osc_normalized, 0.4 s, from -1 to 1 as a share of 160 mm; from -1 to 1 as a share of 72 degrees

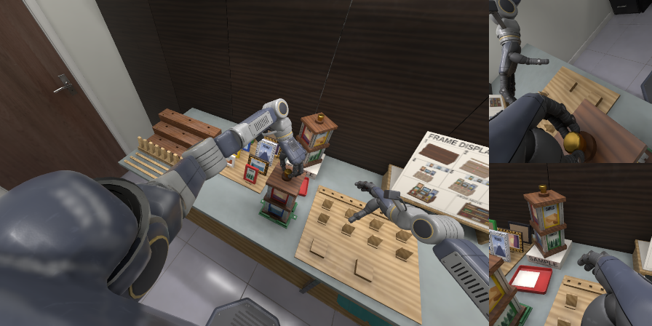R 584 -118 286, -1 58 -81, 100 2 0, 96, tips 15 -31 112, 21 124 112, 4 125 113, -13 125 109, -29 120 90. L 585 125 304, 0 0 -100, 32 95 0, 21, tips 15 -29 123, 24 -65 125, 6 -66 125, -10 -43 56, -22 -42 51. Base. Head 30 48. Camera 102 38 874, 57 33 -75, 50 -87 0

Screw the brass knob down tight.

[0.001, -0.002, -0.001, 0.000, 0.000, 0.000, -1.00, 0.000, 0.000, 0.000, 0.000, 0.000, 0.000, 0.000, 0.000, 0.000, 0.000, 0.000, 0.000, 0.000, 0.000, 0.000, 0.000, -0.002, 0.006, 0.000, 0.001, -0.062, 0.88, -0.006, 0.017, 0.012, 0.000, 0.000, 0.000, 0.004, -0.008, 0.008, 0.000, 0.000, 0.000, 0.000, 0.000, 0.000, 0.000, 0.000, 0.000, 0.000, 0.000]
